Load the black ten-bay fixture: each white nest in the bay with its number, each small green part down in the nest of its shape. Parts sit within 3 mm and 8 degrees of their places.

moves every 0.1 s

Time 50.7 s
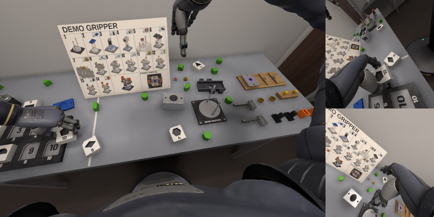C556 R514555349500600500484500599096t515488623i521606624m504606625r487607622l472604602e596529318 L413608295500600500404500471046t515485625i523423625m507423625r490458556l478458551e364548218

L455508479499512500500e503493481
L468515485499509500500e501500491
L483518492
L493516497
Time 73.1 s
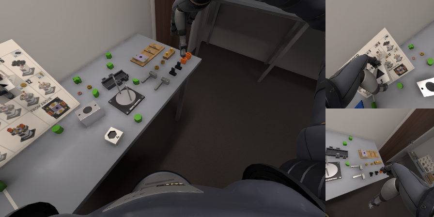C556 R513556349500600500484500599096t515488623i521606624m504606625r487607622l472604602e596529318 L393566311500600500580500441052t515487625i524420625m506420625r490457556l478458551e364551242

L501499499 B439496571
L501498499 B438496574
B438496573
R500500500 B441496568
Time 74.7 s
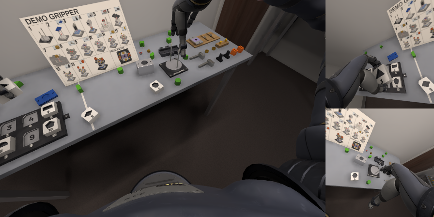C556 R513555349500600500484500599096t515488623i521606624m504606625r487607622l472604602e596529319 L393566311500600500580500441052t515487625i524420625m506420625r490457556l478458551e364551243

hold
hold
L492507499500502500500 B500500500
L481516499500504500500
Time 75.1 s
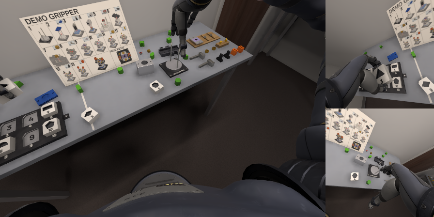C556 R513556349500600500484500599096t515488623i521606624m504606625r487607622l472604602e596529318 L393566312500600500580500440052t515487625i524420625m506420625r490457556l478458551e363551241

L464530498500507500500
L450541497500511500500
L439548496501513500500
L434550496501514500500
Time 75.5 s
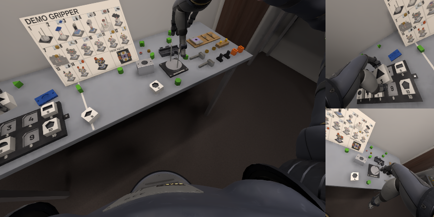C556 R513556349500600500484500599096t515488623i521606624m504606625r487607622l472604602e596529319 L373584311500600499570499429052t515487625i524420625m506420625r490457556l478458551e364547217

L433551496501514500500
L437551497501514500500
L449549497501511500500
L464545498501507501500
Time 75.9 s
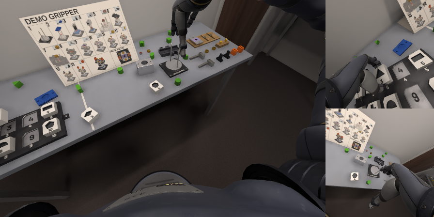C556 R513556349500600500484500599096t515488623i521606624m504606625r487607622l472604602e596529318 L347605309501600499555499417052t515487625i524420625m506420625r490457556l478458551e366543210

L482535499501504501500
L494522500
L499510500
L500503500501500500500
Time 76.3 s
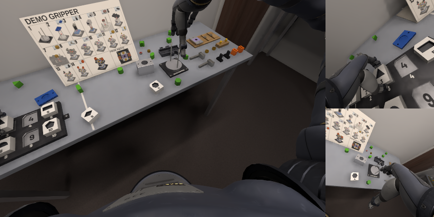C556 R513556349500600500484500599096t515488623i521606624m504606625r487607622l472604602e596529318 L342616309500600499552500415052t515487625i524420625m506420625r490457556l478458551e365544212

hold
hold
L500501500
L500504500
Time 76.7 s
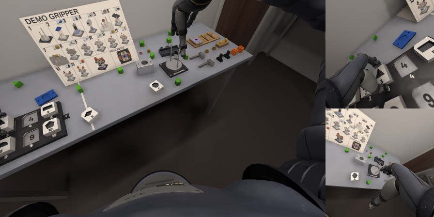C556 R513556349500600500484500599096t515488623i521606624m504606625r487607622l472604602e596529319 L342617309500600500552500415052t515487625i524420625m506420625r490457556l478458551e365544212

L500505500
L500505500
L501505500
L501505500
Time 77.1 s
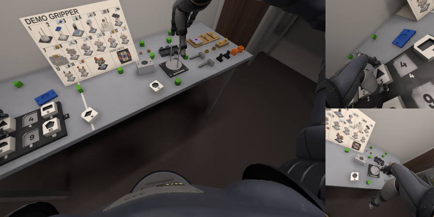C556 R513556349500600500484500599096t515488623i521606624m504606625r487607622l472604602e596529319 L342619309500600500552500415052t515487625i524420625m506420625r490457556l478458551e365544213

L500503500
L500501500
hold
hold
R508492498500501500500 Lt501485498i499507499m500507498
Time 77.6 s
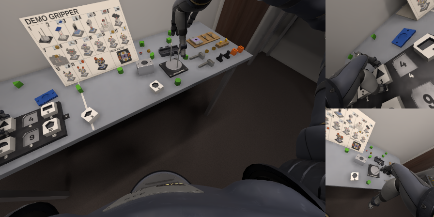C556 R513556349500600500484500599096t515488623i521606624m504606625r487607622l472604602e595529319 L342620309500600500552500415052t515487625i524420625m506420625r490457556l478458551e365544213

R519485495500503500500 L500500499t500501500i500501500m500501500
R536485490500506500500 L500499499t500501500i500498500m500498500
R550491486500508500500 L500498500t500502500i500497500m500497500
R561496483500510500500 L501497500t500502500i500496500m500496500
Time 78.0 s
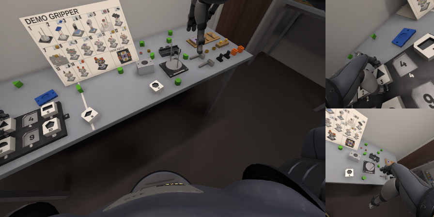C556 R525551346500600500490500600096t515488623i521606624m504606625r487607622l472604602e606529312 L342620309500600500552500415057t515490624i524419625m506419625r490457556l478458551e365544213

R566499482500511500500 L501494500t500507500i500493500m500493500r500501502l500501501
R567500481499511500500 L501489500t500508500i500493500m500493500r500503503l501503503
R567500481499511499500 L502484501t500505500r500502506l500501504e501500494
R567500481500511499500 L511481504500499500500r500501504l501501503e501501496
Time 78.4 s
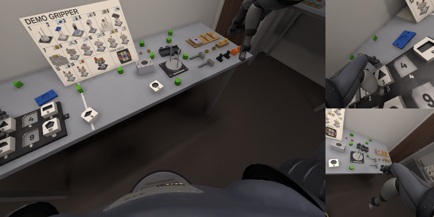C556 R552550339499600500506500600096t515488623i521606624m504606625r487607622l472604602e625536293 L342616309500600500552500415071t515497625i524411625m506411625r490459558l478460553e365544211

R567500481500511500500 L522482508l501500505e499504500
R567499481499511500500 L538490513499499500500r500500502e498506508
R566500482499511499500 L550496519500498500500t500499500r500500502l500500504
R562501484499511499500 L557501522r500500502l500500502
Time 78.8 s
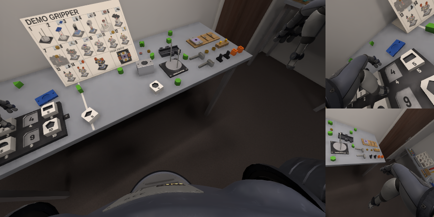C556 R585550330499600500525500597096t515488623i521606624m504606625r487607622l472604602e636545269 L357611315500600500554500416072t515497625i524410625m506410625r490460563l479461558e364547215

R556500485500510499500 L560500524500498500500r500500502
R541500489500507499500 L562500523500498500500r500500502
R526500493500504500500 L562500522500498500500r500500502
R512500497500502500500 L561500523500498500500
